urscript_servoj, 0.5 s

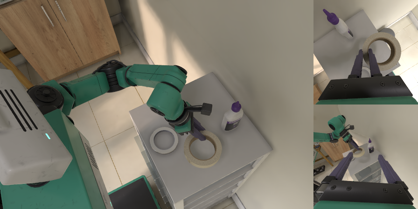R joints -14 53 43 98 -53 90 -49, 385 -299 283, 43 86 -27, 83 -49 -25, 80. L joints 56 25 -45 111 -130 101 30, 445 -4 142, 39 -22 -89, -48 -88 0, 16. Torso joints 784. Camera 250 -253 879, 14 48 -87, 89 -44 -10
servoj([-0.2408, 0.9312, 0.7456, 1.7027, -0.9280, 1.5732, -0.8557]) # right
rq_move(0) # right
servoj([0.9696, 0.4450, -0.7906, 1.9302, -2.2633, 1.7694, 0.5320]) # left
rq_move(204) # left
set_torso([0.784])

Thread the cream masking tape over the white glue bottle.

servoj([-0.2401, 0.9327, 0.7469, 1.7023, -0.9267, 1.5747, -0.8542]) # right
servoj([1.2423, 0.4108, -0.7539, 1.5611, -2.2133, 1.8024, 0.4719]) # left
rq_move(254) # left
